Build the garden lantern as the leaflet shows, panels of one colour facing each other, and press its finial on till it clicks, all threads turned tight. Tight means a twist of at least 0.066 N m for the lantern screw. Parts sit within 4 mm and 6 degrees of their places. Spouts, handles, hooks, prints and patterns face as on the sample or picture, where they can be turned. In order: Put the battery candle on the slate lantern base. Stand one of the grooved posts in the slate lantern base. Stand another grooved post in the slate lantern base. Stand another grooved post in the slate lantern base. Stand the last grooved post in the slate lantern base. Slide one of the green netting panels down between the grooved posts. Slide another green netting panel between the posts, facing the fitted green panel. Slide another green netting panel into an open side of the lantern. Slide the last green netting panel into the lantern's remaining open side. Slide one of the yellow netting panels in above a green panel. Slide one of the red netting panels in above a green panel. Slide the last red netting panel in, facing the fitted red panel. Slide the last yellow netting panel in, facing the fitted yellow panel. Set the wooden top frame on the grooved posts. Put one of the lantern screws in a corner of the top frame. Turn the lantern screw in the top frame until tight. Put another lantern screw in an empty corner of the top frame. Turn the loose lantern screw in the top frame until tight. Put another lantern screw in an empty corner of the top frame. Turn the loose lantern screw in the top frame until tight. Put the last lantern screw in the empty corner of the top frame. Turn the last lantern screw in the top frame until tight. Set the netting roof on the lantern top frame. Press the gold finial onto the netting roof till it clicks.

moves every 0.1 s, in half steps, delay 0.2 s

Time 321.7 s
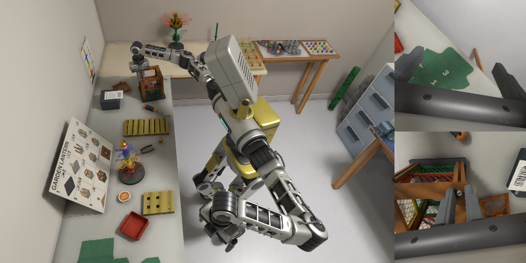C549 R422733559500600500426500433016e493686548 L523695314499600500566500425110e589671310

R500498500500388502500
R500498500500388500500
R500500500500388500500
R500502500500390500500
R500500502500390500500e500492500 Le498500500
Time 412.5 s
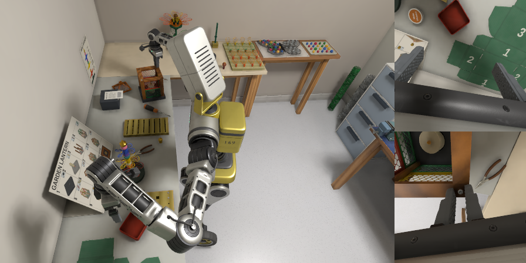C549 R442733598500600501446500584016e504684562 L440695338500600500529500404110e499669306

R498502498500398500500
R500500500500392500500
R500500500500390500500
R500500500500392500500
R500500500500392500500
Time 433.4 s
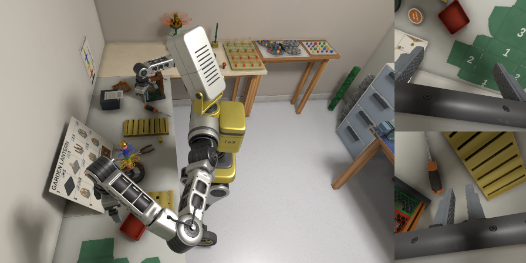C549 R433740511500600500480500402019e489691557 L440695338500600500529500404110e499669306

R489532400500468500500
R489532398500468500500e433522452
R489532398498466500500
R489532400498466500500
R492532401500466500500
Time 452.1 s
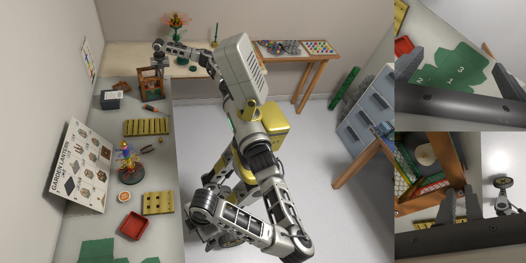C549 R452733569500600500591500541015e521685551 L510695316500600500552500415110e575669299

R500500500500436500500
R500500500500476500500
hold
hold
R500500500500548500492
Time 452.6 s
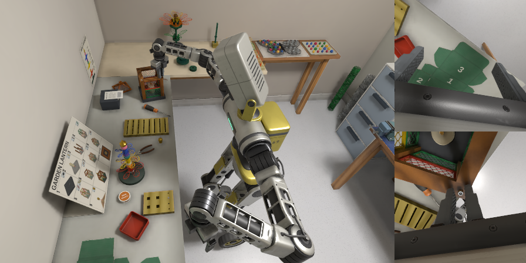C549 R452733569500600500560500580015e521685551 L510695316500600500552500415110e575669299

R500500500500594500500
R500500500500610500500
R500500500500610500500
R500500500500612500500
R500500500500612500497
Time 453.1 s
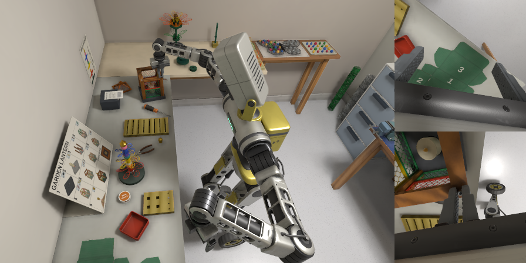C549 R452733569500600500598500517008e521685551 L510695316499600500552500415110e575669299

R500500500500612500506
R500500500500612500500
R500500500500612500500
R500500500500612500500
R500500500500612500500
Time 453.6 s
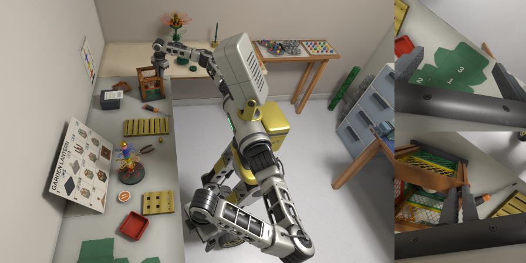C549 R452733569500600500565500424008e521685551 L510695316499600500552500415110e575669299

R500500500500610500500
R500500500500610500500
R498500500500612500500
R498500500500612500500
R500500500500612500500
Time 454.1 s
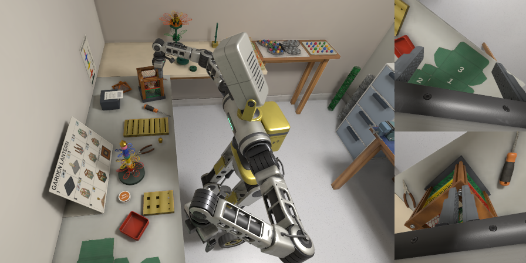C549 R452733569500600500457500410008e521686551 L510695316499600500552500415110e575669299

R500500500500612502500
R500500500500612502500
R500500500500612500500
R500500500500612500500
R500500500500610500500
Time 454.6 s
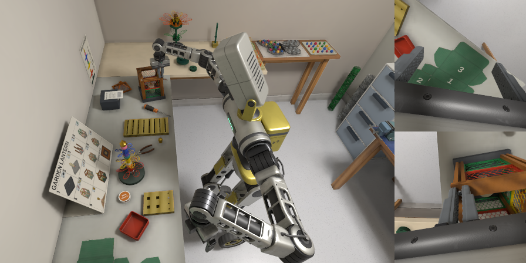C549 R452733569500600500402500481008e521686551 L510695316499600500552500415110e575669299

R500500500498610500500
R500500500498612500500
R500500500500612500500
R500500500502612500500
R500500500500604500500
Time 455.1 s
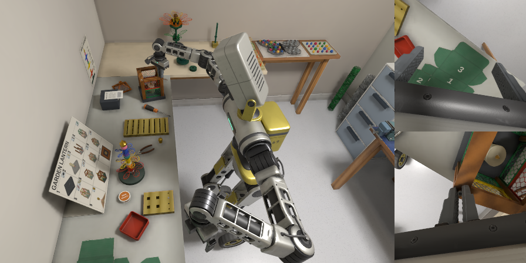C549 R452733569500600500442500581008e521686551 L510695316500600500552500415110e575669299

R500500500500566500500
Re505486503
Re505484503
hold
hold
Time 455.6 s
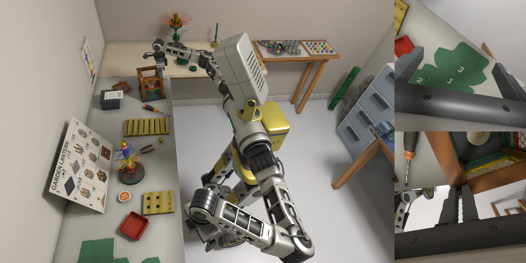C549 R452733569500600500478500597008e521685551 L510695316499600500552500415110e575669299

hold
R500500500500454500510
R500500500500408500508
R500500500500390500500
R500500500500390500500
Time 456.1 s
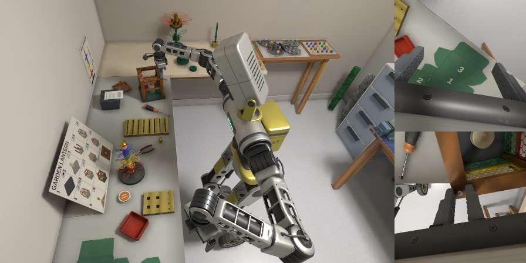C549 R452733569500600500447500585016e521685551 L510695316499600500552500415110e575669299

R500500500500388500500
R500500500500388500500
R500500500500388500500
R500500500500388500500
R500500500500388500500
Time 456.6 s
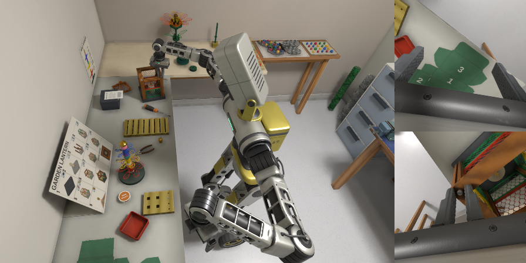C549 R452733569500600500400500497016e521685551 L510695316499600500552500415110e575669299

R500500500500388500500
R500500500500390500500
R500500500500390500500
R500500500500388500500
R500500500500388500500
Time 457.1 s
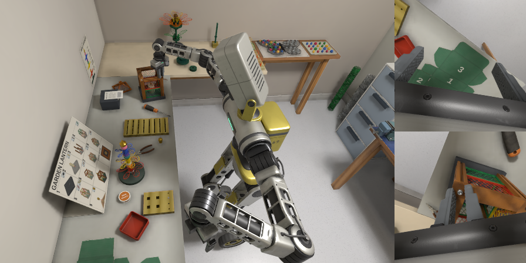C549 R452733569500600500451500413016e521685551 L510695316499600500552500415110e575669299

R500500500500388500500
R500500500500388500500
R500500500500388500500
R500500500500390500500
R500500500500390500500
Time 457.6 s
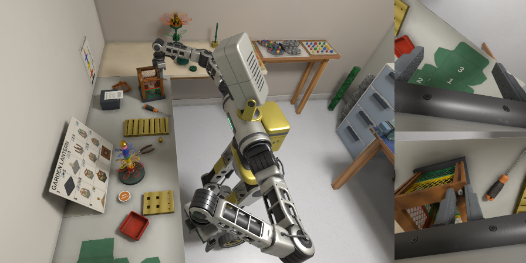C549 R452733569500600500551500414016e521685551 L510695316499600500552500415110e575669299

R500500500500388500500
R500500500500388500500
R500500500500388502500
R500500500500388502500
R500500500502388500500
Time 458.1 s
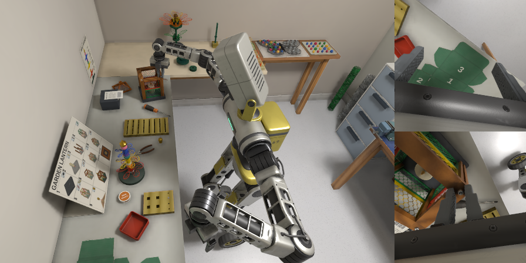C549 R452733569500600500600500500016e521685551 L510695316500600500552500415110e575669299

R500500500502388500500
R500500500500396500500
R500498500500436500500
R500500500500476500500
hold
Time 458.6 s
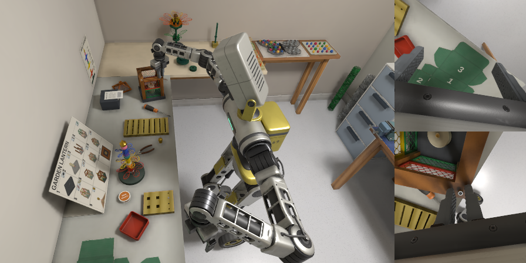C549 R452733569500600500561500579016e521685551 L510695316499600500552500415110e575669299

hold
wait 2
R500500500500548500492
R500500500500594500500
R500500500500610500500
R500500500500610500497
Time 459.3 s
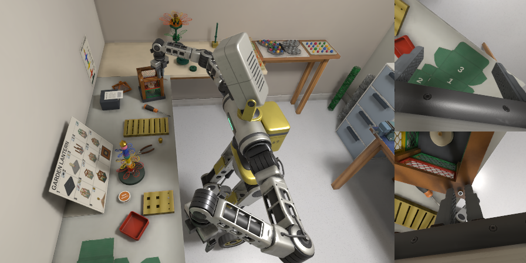C549 R452733569500600500577500563008e521686551 L510695316499600500552500415110e575669299

R500500500500612500500
R500500500500612500500
R500500500500612500500
R500500498500612500500
R500500498500612500500
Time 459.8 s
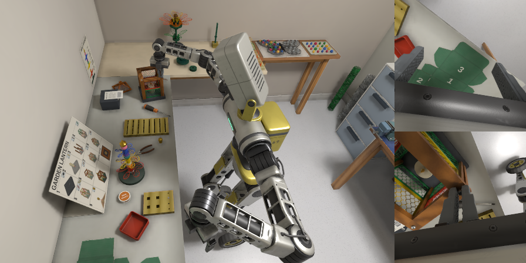C549 R452733569500600500590500456007e521686551 L510695316499600500552500415110e575669299

R500500500500610500500
R498500500498610500500
R498500500500612502500
R500500500500612500500
R500500500500612500500
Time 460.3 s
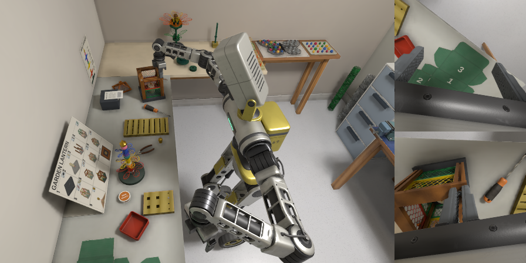C549 R452733569500600500518500402007e521686551 L510695316499600500552500415110e575669299

R500500500500612500500
R500500500500612500500
R500500500500612500500
R500500500500610500500e505492503
R500500500500610500500
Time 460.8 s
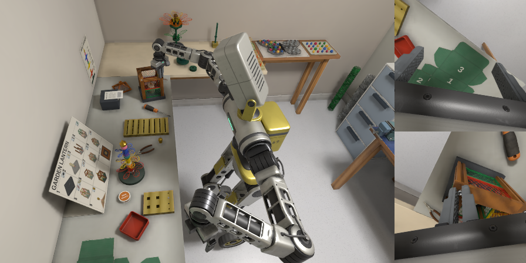C549 R452733569500600500424500435007e521687551 L510695316499600500552500415110e575669299

R500500500500612502500
R500500500500612500500
R500500500500612500500
R500500500500612500500
R500500500500612500500
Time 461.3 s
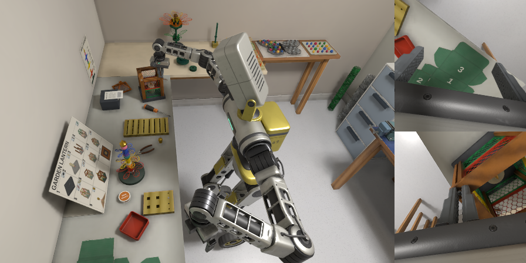C549 R452733569500600500405500532007e521686551 L510695316500600500552500415110e575669299

R500500500500612500500
R500500500500604500500
R500500500500564500500
R500500500500524500500
hold
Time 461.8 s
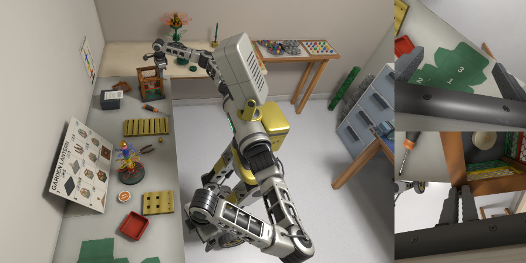C549 R452733569500600500474500596007e521686551 L510695316499600500552500415110e575669299

hold
R500500500500452500508
R500500500500406500500
R500500500500390500500
R500500500500390500500
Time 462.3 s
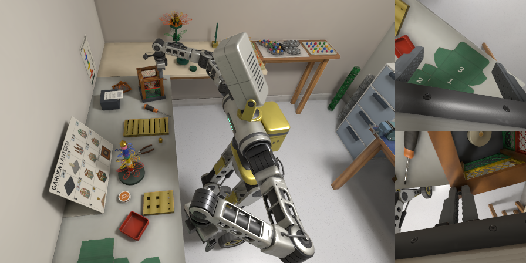C549 R452733569500600500447500585015e521686551 L510695316499600500552500415110e575669299

R500500500500388500500
R500500500500388500500
R500500500500388500500
R500500500500388500500
R500500500500388500500
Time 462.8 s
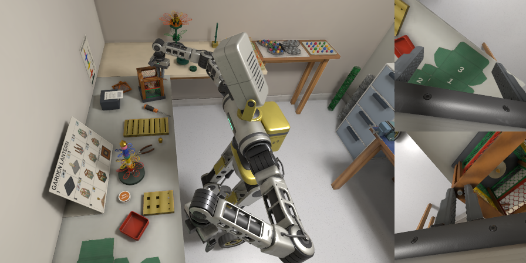C549 R452733569500600500400500508015e521687551 L510695316500600500552500415110e575669299

R500500500500390500500
R500500500500390500500
R500500500500388500500
R500500500500388500500
R500500500500388500500
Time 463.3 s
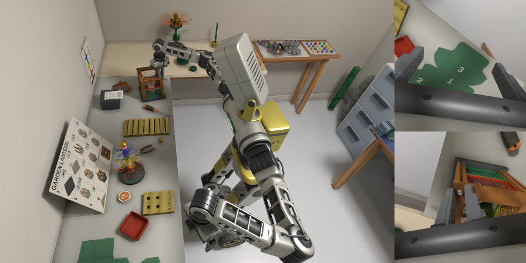C549 R452733569500600500443500418015e521687551 L510695316500600500552500415110e575669299

R500500500500388500500
R500500500500388500500
R500500500500390500500
R500500500500390500500
R500500500500388500500
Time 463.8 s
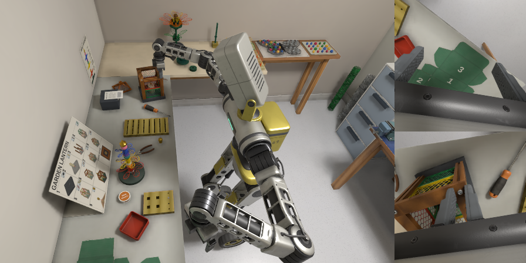C549 R452733569500600500542500409015e521687551 L510695316499600500552500415110e575669299

R500500500500388500500
R500500500500388502500
R500500500500388502500
R500498502502388500500
R500498500502388500500
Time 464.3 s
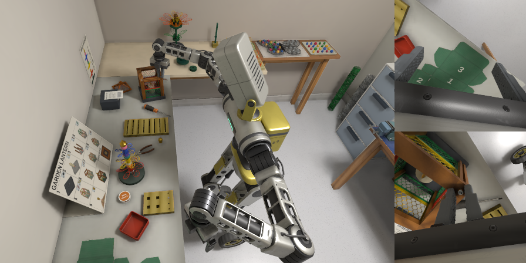C549 R452733569500600500600500490015e521687551 L510695316500600500552500415110e575669299

R500500500500390500500
R500500500500396500500
R500500500500434500500
R500500500500476500500
hold
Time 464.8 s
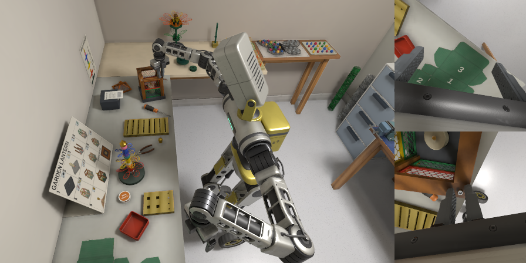C549 R452733569500600500564500577015e521687551 L510695316499600500552500415110e575669299

hold
R500500500500548500492
R500500500500594500500
R500500500500610500500
R500500500500610500500
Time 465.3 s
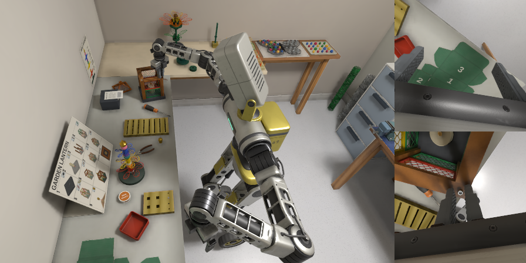C549 R452733569500600500577500563007e521687551 L510695316499600500552500415110e575669299

R500500500500612500500
R500500500500612500497
R500500500500612500500
R500500500500612500500
R500500500500612500500
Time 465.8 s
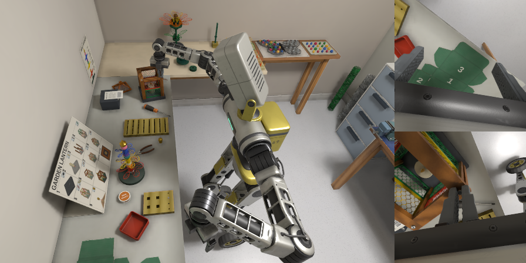C549 R452733569500600500594500466007e521687551 L510695316499600500552500415110e575669299

R500500500500610500500
R500500500500610500500
R498500500500612500500
R498500500500612500500
R500502500500612502500
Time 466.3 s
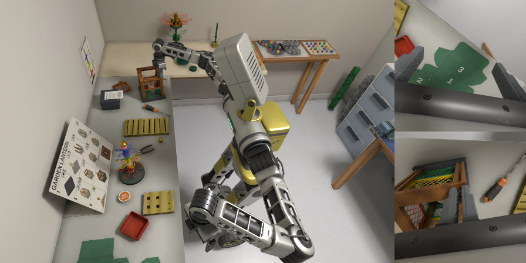C549 R452733569500600500518500402007e521688550 L510695316499600500552500415110e575669299

R500502500500612502500
R500500500500612500500e502494502
R498500500500612500500
R498500500500612500500
R500502500498610500500
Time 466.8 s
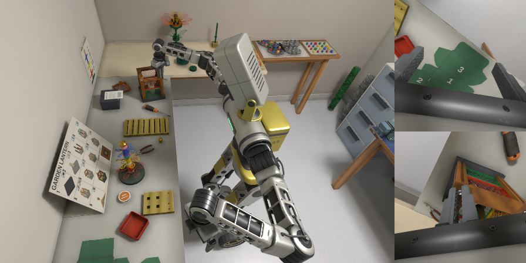C549 R452733569500600500424500435007e521688551 L510695316500600500552500415110e575669299

R500500500500610502500
R500500500500612500500
R500502500500612500500
R500500500500612500500
R500500500500612500500
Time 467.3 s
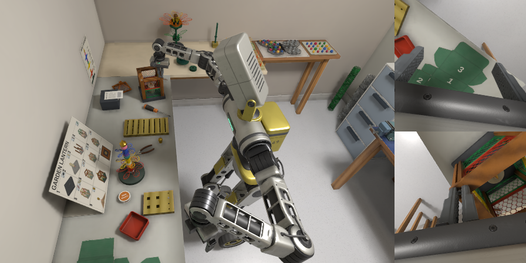C549 R452733569500600500409500542007e521688550 L510695316499600500552500415110e575669299

R500500500500612500500
R500500500500604500500
R500500500500564500500
R500500500500524500500
hold
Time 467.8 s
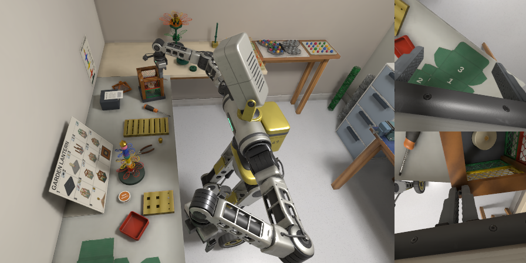C549 R452733569500600500476500597007e521689550 L510695316499600500552500415110e575669299

hold
R500500500500452500509
R500500500500406500500
R500502500500390500500
R500500500500390500500
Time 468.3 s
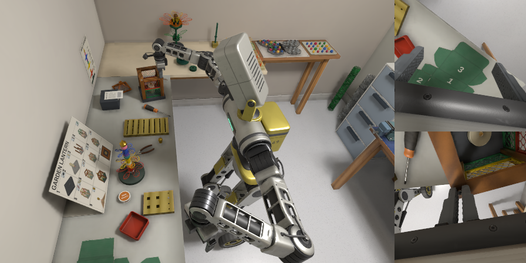C549 R452733569500600500447500585016e520689550 L510695316499600500552500415110e575669299

R500500500500388500500
R500500500500388500500
R500500500500388500500
R500500500500388500500
R500500500500388500500
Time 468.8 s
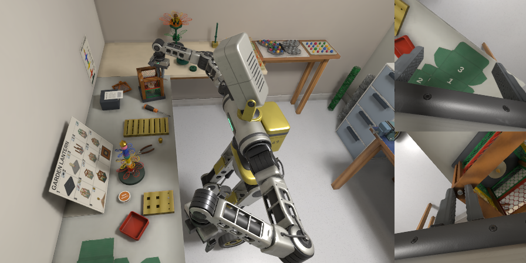C549 R452733569500600500400500508016e521689550 L510695316500600500552500415110e575669299

R500500500500390500500e502492502
R500500500500390500500
R500498500500388500500
R500500500500388500500
R500500500500388500500
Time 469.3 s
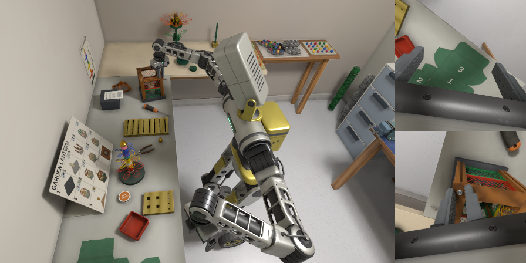C549 R452733569500600500443500418016e521688551 L510695316499600500552500415110e575669299

R500500502500388500500
R500500500500388500500
R500500500500390500500
R500500500500390500500
R500500500500388500500
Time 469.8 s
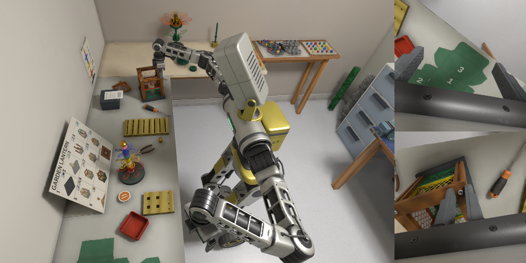C549 R452733569500600500542500409016e521688551 L510695316500600500552500415110e575669299

R500500500500388500500
R500500500500388500500
R500500500500388500500
R500500500500388500500
R500500500500388502500
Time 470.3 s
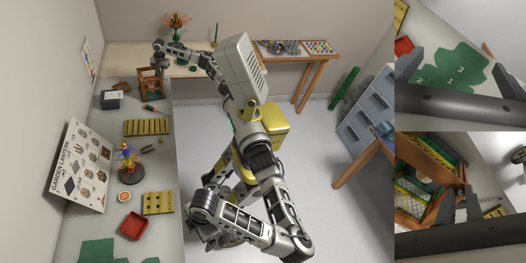C549 R452733569500600500600500490016e521688550 L510695316499600500552500415110e575669299

R500500500500390502500
R500498500502398500500
R500498500500434500500
hold
R500500502500496500500
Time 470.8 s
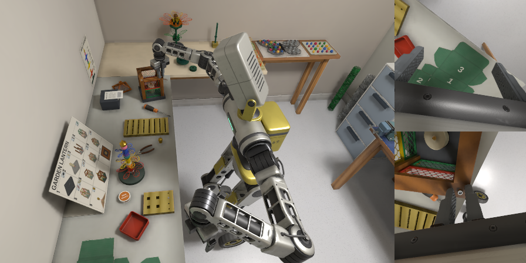C549 R452733569500600500562500579016e521688551 L510695316500600500552500415110e575669299

hold
hold
R500502500500548500491
R500502500500594500500
R500500500500610500500
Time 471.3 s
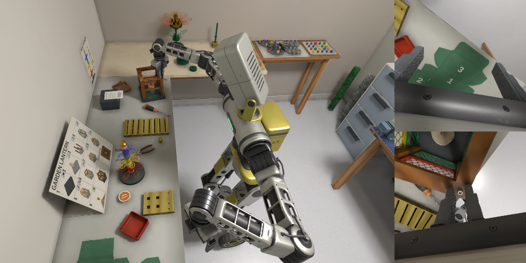C549 R452733569500600500570500571007e521688551 L510695316499600500552500415110e575669299

R500500498500610500500e500494502
R500500498500612500500
R500500500500612500500
R500500500500612500500
R500500500500612500500
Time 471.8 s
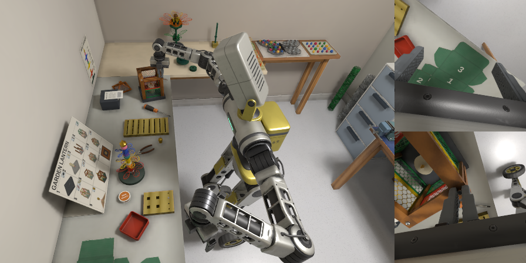C549 R452733569500600500597500476007e521687551 L510695316499600500552500415110e575669299

R498500500500612500500
R498500500498610500500
R500500500500610500500
R500500500500612500500
R500500500500612500500
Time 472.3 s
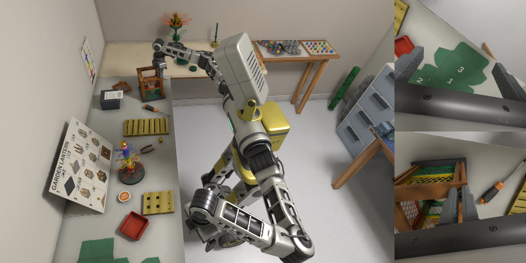C549 R452733569500600500518500402007e521688550 L510695316499600500552500415110e575669299

R500500500500612500500
R500500500500612500500
R500500500500612500500
R500500500500612500500
R500500500500612500500e500494502
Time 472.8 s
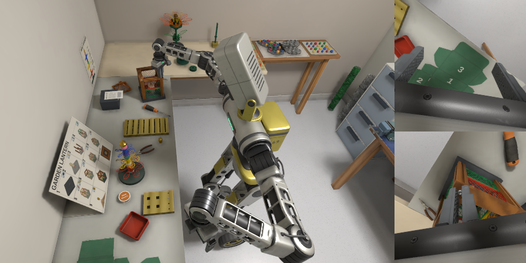C549 R452733569500600500431500427007e521688550 L510695316499600500552500415110e575669299

R500500500500610500500
R500500500500610500500
R500500500500612500500
R500500500500612500500
R500500500500612500500
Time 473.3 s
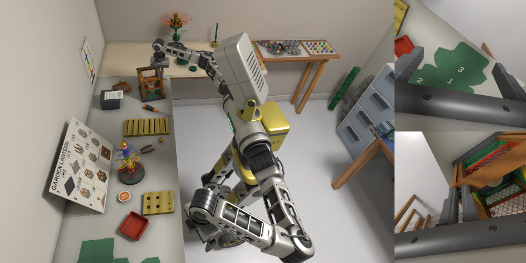C549 R452733569500600500405500532007e521688550 L510695316500600500552500415110e575669299

R500500500500612500500
R500500500500612500500
R500500500500604500500
R500500500500564500500
R500500500500524500500
